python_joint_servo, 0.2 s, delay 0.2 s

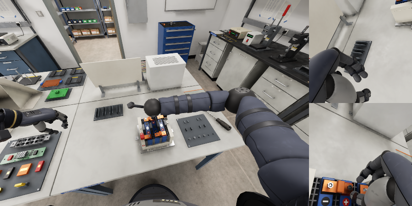R joints 77 20 -99 106 39 -89 104, 512 -18 144, -1 1 -100, 98 -22 -1, 8, tips 16 30 124, 16 64 126, 6 43 68, -10 41 61, -22 39 55. L joints 110 104 -112 121 97 -56 -21, 393 401 242, -1 0 -100, -82 57 0, 19, tips 15 -30 124, 24 -64 125, 7 -64 125, -10 -40 66, -22 -39 60. Torso joints 865. Base. Camera 129 -3 675, 67 -4 -74, -5 -100 0
right.servo_j([1.350, 0.341, -1.720, 1.842, 0.684, -1.550, 1.813])
right.gripper.move(0.008)
right.move_thumb(0.016, 0.030, 0.124)
right.move_index(0.016, 0.064, 0.126)
right.move_middle(0.006, 0.043, 0.068)
right.move_ring(-0.010, 0.041, 0.061)
right.move_little(-0.022, 0.039, 0.055)
left.servo_j([1.923, 1.811, -1.954, 2.112, 1.696, -0.971, -0.360])
left.gripper.move(0.019)
left.move_thumb(0.015, -0.030, 0.124)
left.move_index(0.024, -0.064, 0.125)
left.move_middle(0.007, -0.064, 0.125)
left.move_ring(-0.010, -0.040, 0.066)
left.move_little(-0.022, -0.039, 0.060)
torso.move(0.865)
base.move(0.000, 0.000, 0.000)

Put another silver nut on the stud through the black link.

right.servo_j([1.375, 0.486, -1.726, 1.982, 0.688, -1.561, 1.825])
right.gripper.move(0.009)
right.move_thumb(0.015, 0.031, 0.124)
right.move_middle(0.006, 0.043, 0.073)
right.move_ring(-0.010, 0.040, 0.066)
right.move_little(-0.021, 0.039, 0.058)
left.servo_j([1.923, 1.811, -1.954, 2.112, 1.696, -0.970, -0.361])
left.move_middle(0.007, -0.063, 0.125)
left.move_little(-0.021, -0.039, 0.060)
